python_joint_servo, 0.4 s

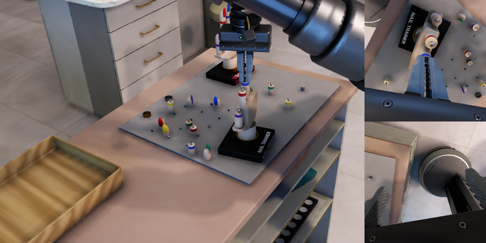R joints 132 34 -110 131 -70 29 -131, 400 -220 260, 0 0 -100, -68 -73 0, 110. L joints 133 45 -120 136 -71 22 130, 389 300 220, 0 1 -100, 72 70 0, 5. Torso joints 741. Camera -331 851 708, 74 -38 -56, -51 -86 -8
right.servo_j([2.309, 0.597, -1.924, 2.293, -1.228, 0.504, -2.289])
right.gripper.move(0.110)
left.servo_j([2.320, 0.794, -2.088, 2.372, -1.247, 0.384, 2.275])
left.gripper.move(0.005)
torso.move(0.741)

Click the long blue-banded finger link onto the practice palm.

left.servo_j([2.292, 0.796, -2.093, 2.379, -1.240, 0.349, 2.281])
left.gripper.move(0.000)
